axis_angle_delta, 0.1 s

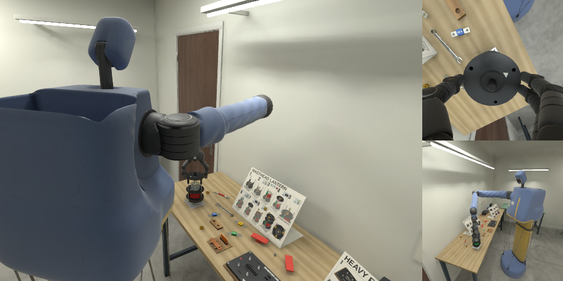R 736 -98 1062, -1 2 -100, -16 99 2, 112, tips 0 -70 177, 15 65 178, -15 65 178. Base. Camera -627 -501 1780, 92 21 -32, 23 -97 3

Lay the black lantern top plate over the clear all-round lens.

position: 0.0 0.0 -0.7; rotation: -0.12 0.88 0.45 0.1; gripper: 9.7; thumb: 0.0 2.2 0.0; index: 0.0 -1.8 0.0; middle: 0.0 -2.0 0.0
